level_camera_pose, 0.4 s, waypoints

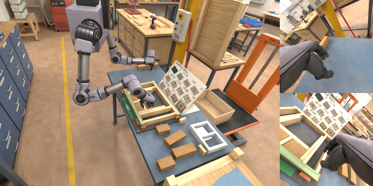R 99 732 754, -1 100 0, 88 1 48, 29, tips 15 25 124, 22 69 126, 5 68 125, -11 40 66, -27 38 60. L 186 804 1388, 0 100 0, -22 0 -98, 48, tips 15 -15 124, 23 -78 125, 5 -78 125, -11 -40 66, -27 -38 59. Base. Camera 894, 5 64 77, 100 -8 0
R525683439499600500588501548029t500500500i500500500m500500500r500500500l500500500 L546701597500600500478500402048t500500500i500500500m500500500r500500500l500500500 B500500500

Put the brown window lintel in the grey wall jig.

R525683439500600500588500548029i500501500 L546701597500600500478500402049t500501500m500501500 B537508598
